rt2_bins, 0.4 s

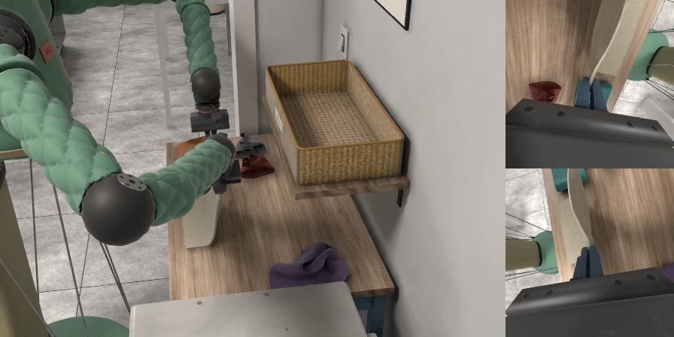R 550 -144 962, 1 55 -84, 100 1 2, 3. L 547 83 952, 2 -11 -99, -100 -1 -2, 4. Base. Camera 495 -1550 1871, 9 85 -52, 99 -12 -3

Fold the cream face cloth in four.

0 151 128 109 129 122 128 255 151 128 109 128 123 128 240 128 128 128
